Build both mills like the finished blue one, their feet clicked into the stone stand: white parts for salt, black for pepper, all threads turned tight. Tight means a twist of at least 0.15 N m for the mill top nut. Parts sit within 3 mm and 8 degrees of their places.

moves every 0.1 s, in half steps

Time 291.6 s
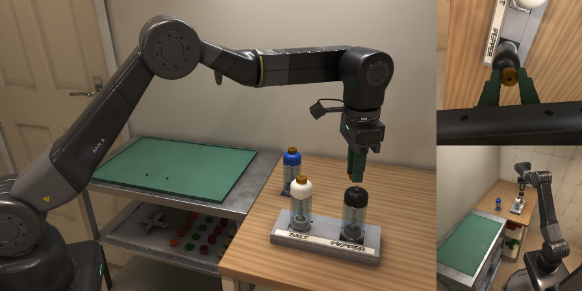C525 R566606419499600500501500600023e475528414

R504510491
hold
hold
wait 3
R497498503
hold
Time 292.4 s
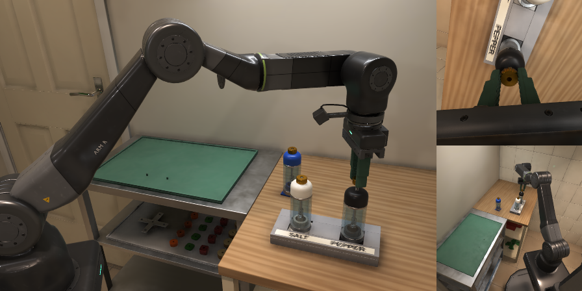C525 R566607418500600500500500600023e476529413

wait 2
R496498500
R496500500
R496510500
R498518499
R498516499
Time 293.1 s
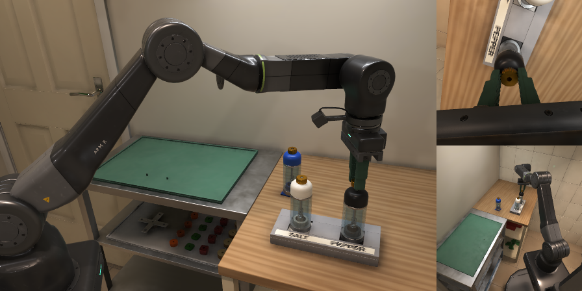C525 R566609419500600500500500600023e476529414

R498512499
hold
R496502498
hold
hold
R496504498500546500500
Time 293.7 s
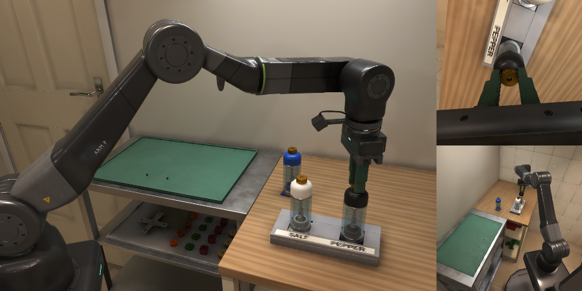C525 R566611419500600500504500600023e476530414

R496504498500592500500
R496504498500608500500
R498504499500610500500
R498504499500612500500
R496504498500612500500
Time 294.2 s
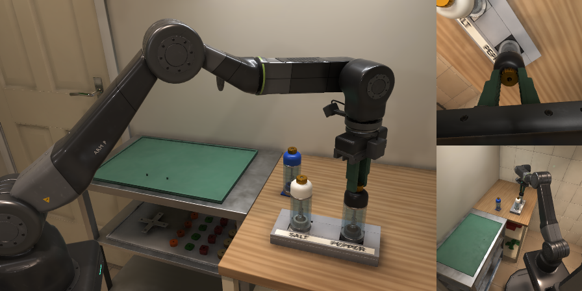C525 R566611419500600500588500548023e476530414

R496504498500610500500
R496504498499610502500
R496506498499610502500
R496506498499610502500
R495504498500610500500
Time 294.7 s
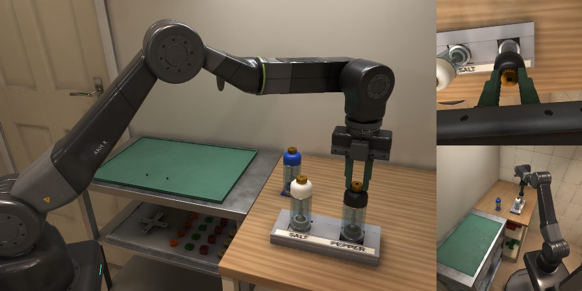C525 R566611419501600500586500449023e476530414

R495506498500612500500
R496506498499612502500
R496506498501610503500
R496506498499610502500
R495506498500610500500
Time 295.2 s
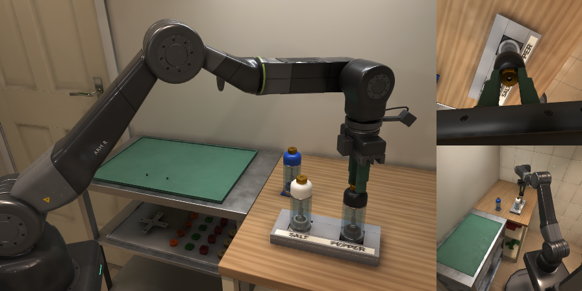C525 R566611419501600500499500400023e476530414

R496506500500610500500
R496506498501610503500
R496506498501610503500
R496506500500612500500
R496506500500612500500
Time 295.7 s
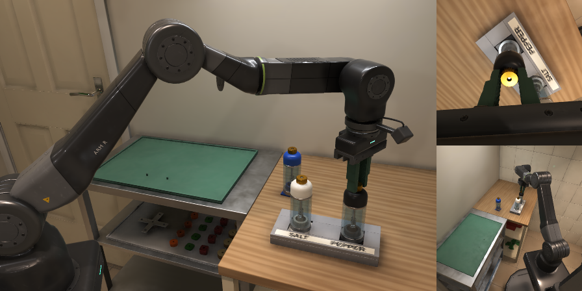C525 R566611419501600500413501451023e476530414

R496506500499610502500
R496506500499610502500
R496504500500610500500
R496504500500610500500
R497504501500610500500
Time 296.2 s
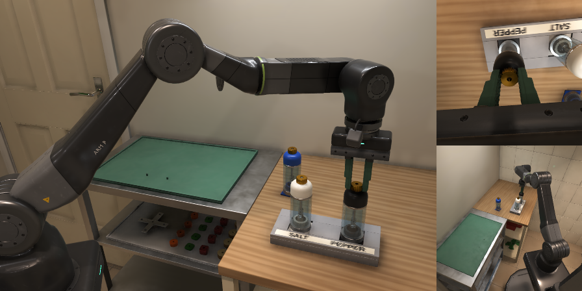C525 R566611418501600500409501541023e476530414

R497504501500610500500
R497504501500604500511
R497504501500564500500
R497504501500522500500
hold
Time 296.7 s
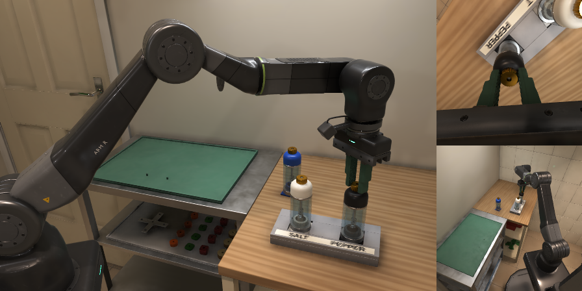C525 R566611419500600500457500590034e476530414

hold
hold
R496498498500494500500
R498498499500454500500
R498498499500412500500
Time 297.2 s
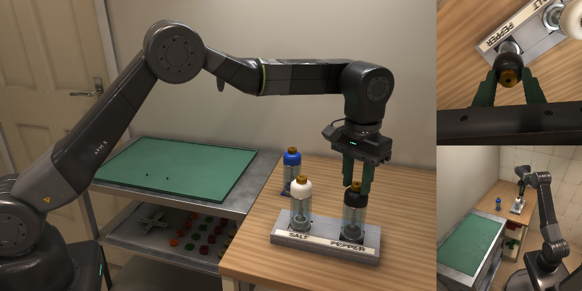C525 R566612419500600500436500577034e476530414

R498496499500394500500
R498496499500392500500
R498496499500392500500
R498498499500392500500
R498498499500390500500
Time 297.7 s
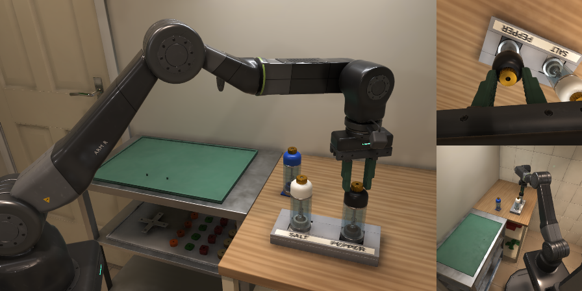C525 R566611419500600500401500484034e476530414

R498496499500390500500
R497496501500392500500
R497496501500392500500
R498498499500390500500
R498498499500390500500
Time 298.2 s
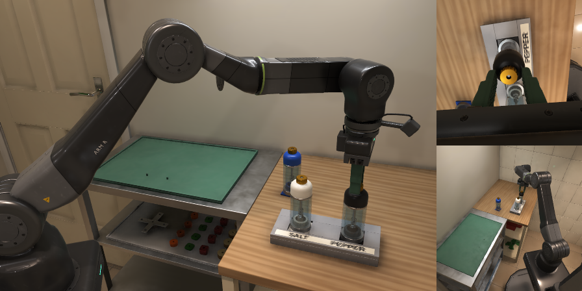C525 R566611419500600500464500407034e476530414

R498498499500392500500
R498496499500392500500
R498496499500390500500
R498496499500390500500
R498496499500392500500
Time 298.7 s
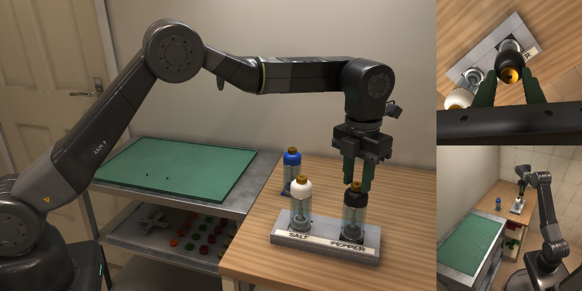C525 R566610419500600500554500416034e476530414

R496498498500392500500
R496498498500392500500
R498496499498392499500
R497496501498390499500
R497498501500390500500
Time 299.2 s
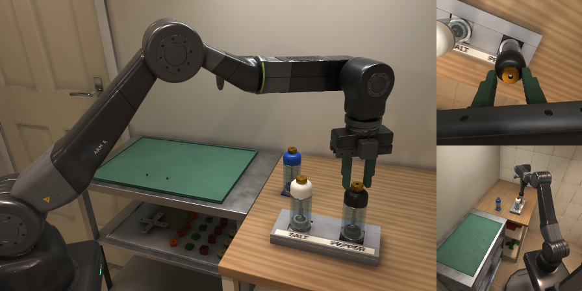C525 R566610419500600500599500515034e476529414

R498498499500392500500
R498496499500392500500
R498496499500390500500
R498496499500398500500
R498498499500438500500
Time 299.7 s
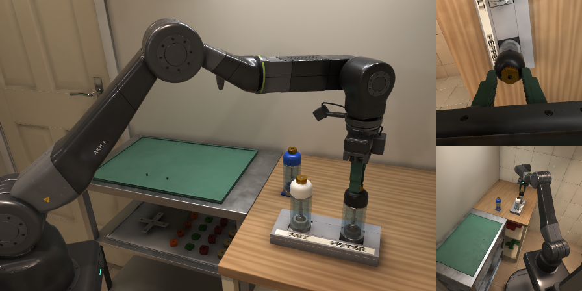C525 R566610419500600500544500590034e476529414

R497498501500478500500
hold
R498498499
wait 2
R498500499
R500502500500500500466
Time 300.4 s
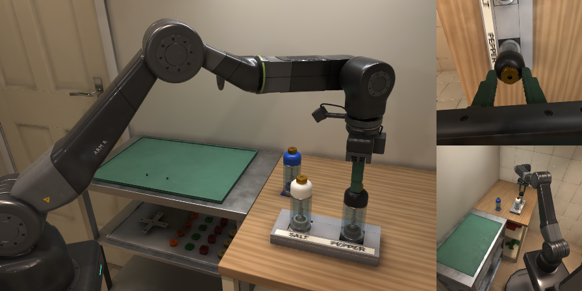C525 R566610419500600500540500592034e476529414

R500502500
R498502499
hold
hold
hold
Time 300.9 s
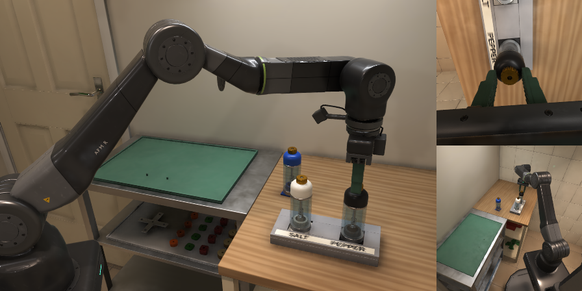C525 R566610419500600500540500592034e476530414

hold
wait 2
R498500499
R498502499500508500500
R498504499500546500500
R498504499500588500500
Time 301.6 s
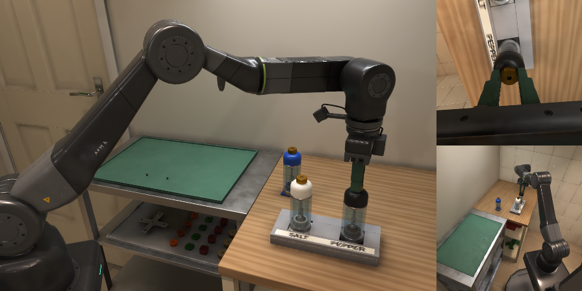C525 R566610419500600500553500585023e476530414

R498504499500606500500
R498504499500610500500
R498504499500610500500
R496504498500610500500
R496504498500610500500
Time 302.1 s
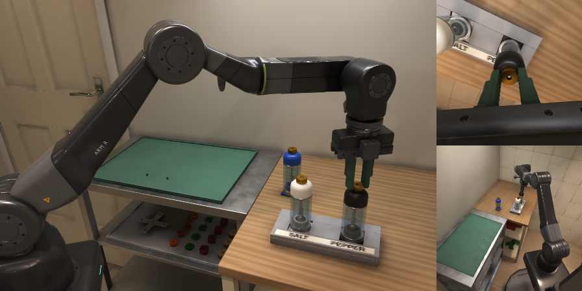C525 R566610419500600500600500499023e476530414

R496504498500610500500
R496504498500612500500
R496504498500612500500
R496504498500610500500
R496504498499610502500
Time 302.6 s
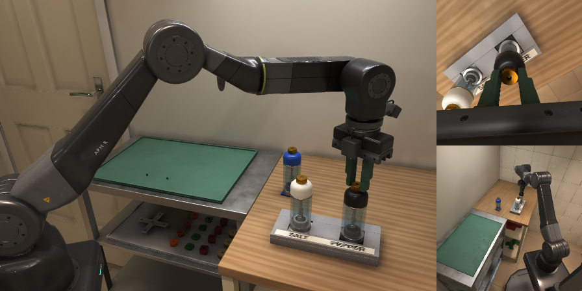C525 R567610419500600500549500413023e476530414

R496504500499610502500
R496504500500610500500
R496504500500610500500
R496504500500610500500
R496504500500610500500
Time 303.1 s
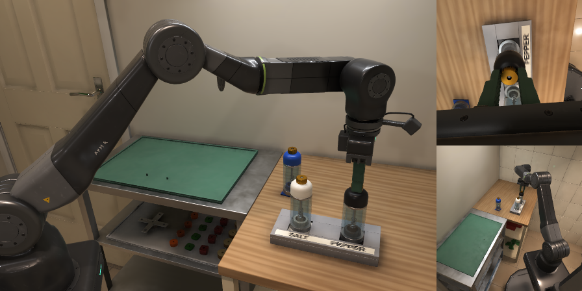C525 R567611419500600500459500409023e476530414

R496504500500610500500
R496504500502610501500
R496504500502610501500
R496504500500610500500
R496504500500612500500
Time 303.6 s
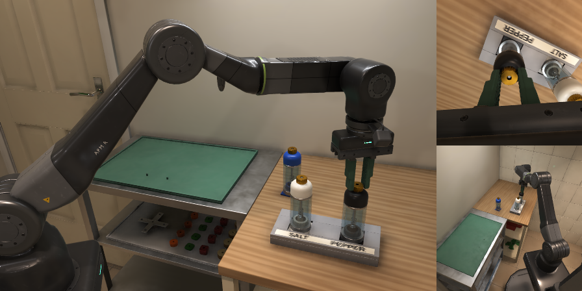C525 R566611418500600500400500500023e476530414

R497504501500612500500
R497504501500610500500
R497504501500610500500
R497504501500602500511
R497504501500564500500
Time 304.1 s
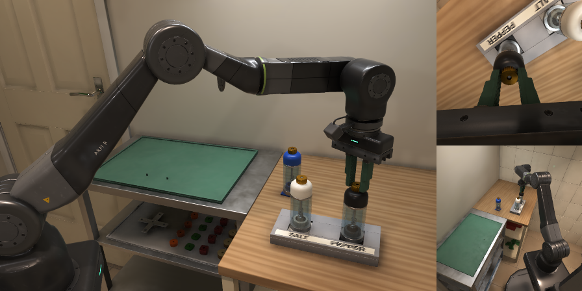C525 R566611419500600500448500585023e476530414

hold
R497504501500504500500
hold
hold
R498498499501492498500
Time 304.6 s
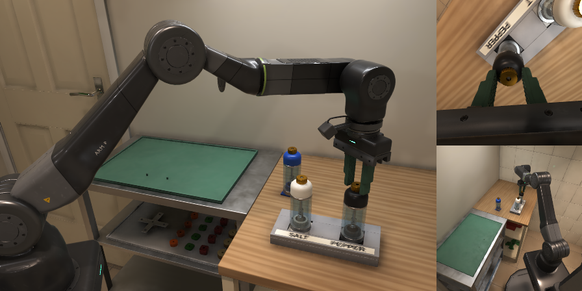C525 R566611419500600500457500590034e476530414

R498498499501454498500
R498498499500414500500
R498498499500394500500
R498498499500390500500
R498496499500392500500
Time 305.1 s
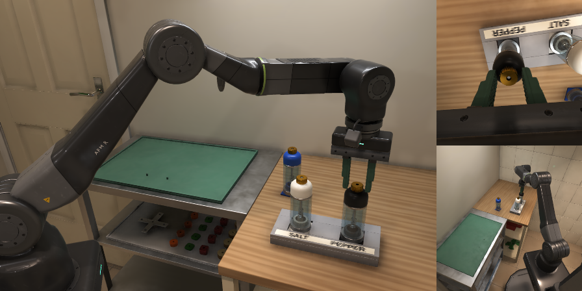C525 R566611419500600500411500545034e476530414

R498496499500392500500
R497498501500390500500
R497498501500390500500
R498498499500392500500
R498498499500392500500
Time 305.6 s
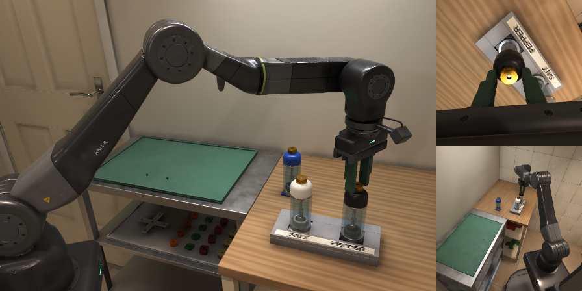C525 R566611419500600500422500437034e476530414

R498498499500390500500
R498496499500390500500
R498496499500392500500
R498498499500392500500
R496498498500390500500
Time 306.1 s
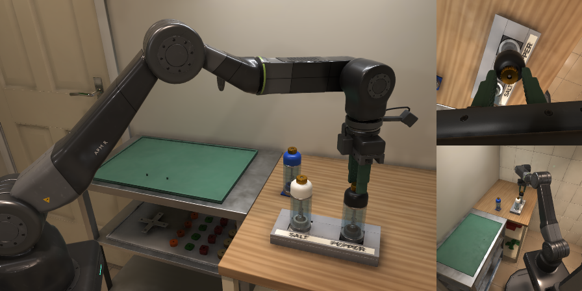C525 R566611419500600500515500401034e476530414

R496498498500390500500
R498496499500392500500
R497498501500392500500
R497498501500392500500
R498496499500390500500
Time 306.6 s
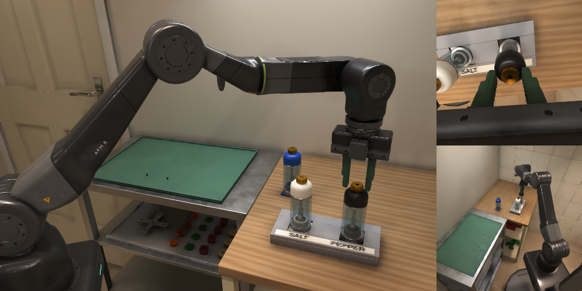C525 R566610419500600500593500463034e476530414

R498496499500390500500
R498498499500392500500
R498498499501392498500
R498498499501390498500
R498496499500390500500
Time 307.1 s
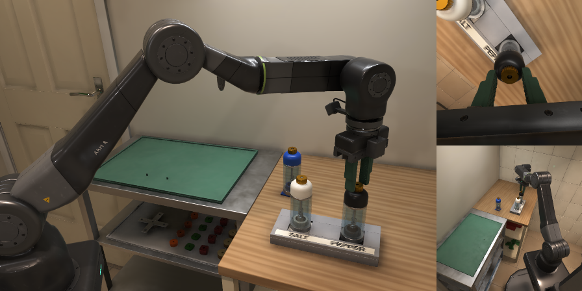C525 R566610419500600500585500553034e476530414

R497498501500400500500
R497498501500438500500
R498498499500478500500
hold
hold
